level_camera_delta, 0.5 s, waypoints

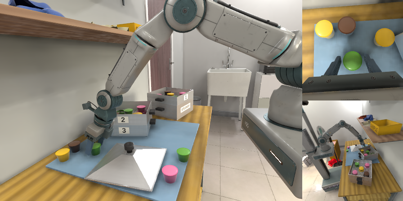R -240 344 588, -41 90 15, 34 0 94, 63. Camera 382, -1 27 96, 100 4 0

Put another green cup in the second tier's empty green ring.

R500500500500500500482
